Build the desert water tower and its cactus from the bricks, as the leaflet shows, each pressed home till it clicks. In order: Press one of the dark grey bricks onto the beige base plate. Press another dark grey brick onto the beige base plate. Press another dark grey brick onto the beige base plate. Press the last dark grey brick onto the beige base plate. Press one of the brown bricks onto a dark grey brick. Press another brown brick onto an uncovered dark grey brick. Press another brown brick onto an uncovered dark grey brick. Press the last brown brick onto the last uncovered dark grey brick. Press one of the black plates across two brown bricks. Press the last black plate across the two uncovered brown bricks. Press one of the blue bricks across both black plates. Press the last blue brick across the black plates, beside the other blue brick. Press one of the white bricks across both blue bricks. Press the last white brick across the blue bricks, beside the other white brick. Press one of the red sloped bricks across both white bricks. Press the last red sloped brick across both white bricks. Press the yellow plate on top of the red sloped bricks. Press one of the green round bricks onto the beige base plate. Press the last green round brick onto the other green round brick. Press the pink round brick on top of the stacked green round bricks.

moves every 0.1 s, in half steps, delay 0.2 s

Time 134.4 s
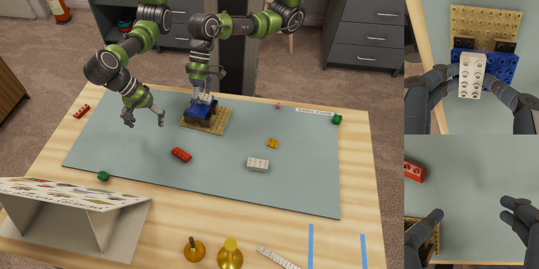C553 R442680399500600500401500512078t500452645i512547646m488547646e448639482 L487679425501600503466503406025t500520643i512479646m488479646e562645485

L503526503511500495500
L504526505510500497500
L504526505
hold
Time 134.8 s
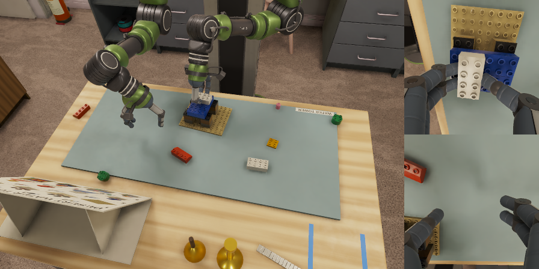C553 R442680399500600500401500512078t500452645i512547646m488547646e448639482 L487679425502600507466507406025t500519642i512477646m488477646e560645484

hold
L504514505t500479492i500522493m500522493
L504504505t500493497i500508498m500508498
L504500505t500501500i500499500m500499500
L504500505501500498500t500502500i500498500m500498500
